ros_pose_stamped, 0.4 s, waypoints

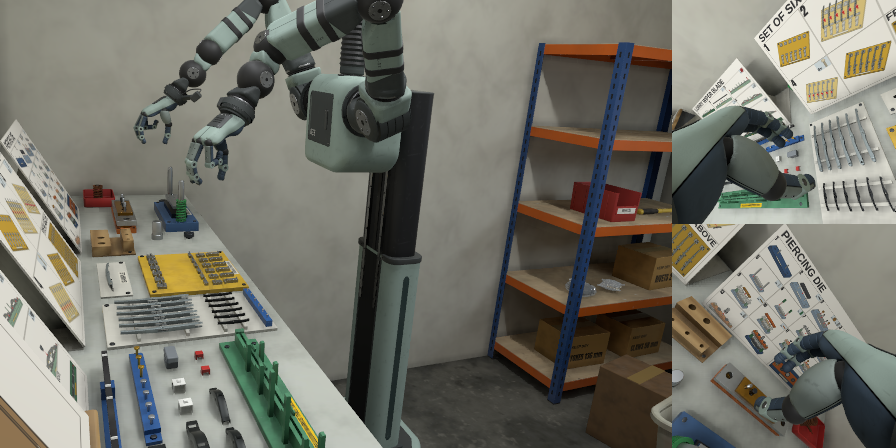R 493 -249 252, 1 0 -100, 100 -4 1, 41, tips 12 13 104, 20 66 106, 5 66 105, -8 34 55. L 465 290 262, 0 -1 -100, -88 -48 0, 45, tips 13 -10 104, 20 -68 105, 5 -68 105, -8 -34 55. Base. Camera 690 1326 470, -41 -87 -26, -91 41 8
right_pose: {position: {x: 0.4934, y: -0.2491, z: 0.2523}, orientation: {x: 0.721, y: 0.692, z: 0.004, w: 0.003}}
right_gripper: {position: 0.0410}
right_thumb: {thumb_x: 0.0122, thumb_y: 0.0125, thumb_z: 0.1042}
right_index: {index_x: 0.0204, index_y: 0.0663, index_z: 0.1055}
right_middle: {middle_x: 0.0049, middle_y: 0.0661, middle_z: 0.1054}
right_ring: {ring_x: -0.0083, ring_y: 0.0338, ring_z: 0.0552}
left_pose: {position: {x: 0.4652, y: 0.2901, z: 0.2622}, orientation: {x: 0.860, y: -0.510, z: 0.002, w: 0.002}}
left_gripper: {position: 0.0450}
left_thumb: {thumb_x: 0.0126, thumb_y: -0.0104, thumb_z: 0.1044}
left_index: {index_x: 0.0202, index_y: -0.0681, index_z: 0.1055}
left_middle: {middle_x: 0.0050, middle_y: -0.0679, middle_z: 0.1055}
left_ring: {ring_x: -0.0082, ring_y: -0.0336, ring_z: 0.0554}
base: {forward: 0.0000, left: 0.0000, turn_left: 0.000}

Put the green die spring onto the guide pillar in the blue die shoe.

right_pose: {position: {x: 0.4941, y: -0.2477, z: 0.2522}, orientation: {x: 0.721, y: 0.692, z: 0.003, w: 0.003}}
right_gripper: {position: 0.0415}
right_thumb: {thumb_x: 0.0122, thumb_y: 0.0126, thumb_z: 0.1042}
right_index: {index_x: 0.0203, index_y: 0.0663, index_z: 0.1055}
right_ring: {ring_x: -0.0084, ring_y: 0.0346, ring_z: 0.0547}
left_pose: {position: {x: 0.4659, y: 0.2914, z: 0.2614}, orientation: {x: 0.860, y: -0.510, z: 0.002, w: 0.003}}
left_gripper: {position: 0.0448}
left_thumb: {thumb_x: 0.0127, thumb_y: -0.0108, thumb_z: 0.1044}
left_index: {index_x: 0.0202, index_y: -0.0686, index_z: 0.1054}
left_middle: {middle_x: 0.0050, middle_y: -0.0679, middle_z: 0.1054}
left_ring: {ring_x: -0.0082, ring_y: -0.0336, ring_z: 0.0555}
base: {forward: 0.0169, left: 0.1172, turn_left: 0.000}
